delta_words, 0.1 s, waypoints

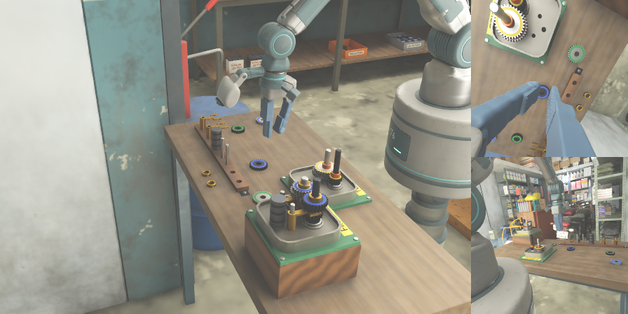R 90 624 1186, -4 100 -3, -90 -5 -43, 18. Base. Camera 1567, 0 51 86, 100 0 0

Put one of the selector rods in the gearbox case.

R left 100 down 13 away 36 tipaway 0 B500500500
